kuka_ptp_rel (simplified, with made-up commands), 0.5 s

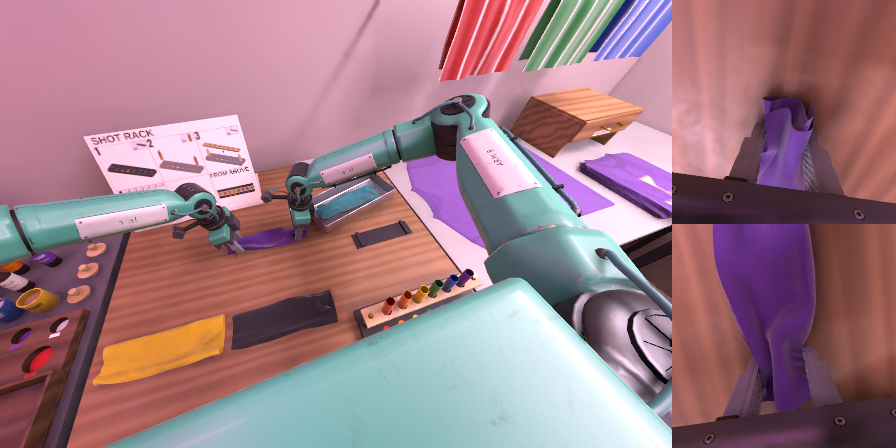R joints 92 25 -116 93 -84 55 -22, 594 -62 835, 0 19 -98, 100 -6 -2, 35. L joints 92 31 -115 93 -84 57 -35, 607 120 834, 0 -18 -98, 100 -6 1, 33. Torso joints 633. Base. Camera 128 -26 1419, 60 -22 -77, -35 -94 0

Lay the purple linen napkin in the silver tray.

R: PTP_REL {A1 0.07, A2 -0.01, A3 -0.03, A4 0.00, A5 -0.06, A6 0.08, A7 0.03}
R: GRIP(27.9)
L: PTP_REL {A1 0.12, A2 -0.26, A3 -0.15, A4 -0.02, A5 -0.18, A6 0.28, A7 0.33}
L: GRIP(27.3)
